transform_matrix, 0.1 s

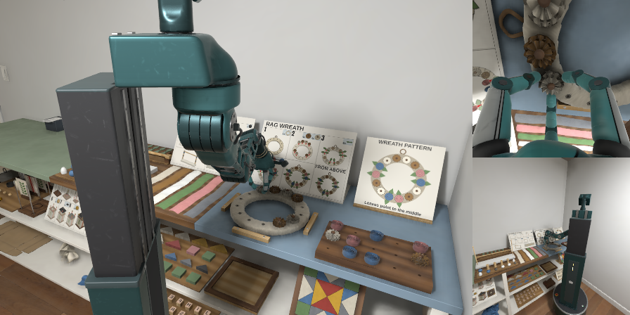R 261 565 912, 0 1 -100, -78 -63 -1, 43, tips 0 -29 152, 25 15 152, -26 15 152. Base. Camera 119 -634 1535, 3 93 -38, 100 -3 0
matrix: 0.630 -0.776 0.002 0.261 -0.776 -0.630 0.008 0.565 -0.005 -0.006 -1.000 0.912; gripper: 0.043; thumb: 0.000 -0.029 0.152; index: 0.025 0.015 0.152; middle: -0.026 0.015 0.152
base: 0.000 0.000 0.000

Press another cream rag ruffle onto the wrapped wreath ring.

matrix: 0.630 -0.776 0.001 0.261 -0.776 -0.630 0.004 0.564 -0.003 -0.003 -1.000 0.927; gripper: 0.045; thumb: 0.000 -0.031 0.152; index: 0.027 0.016 0.152; middle: -0.027 0.016 0.152
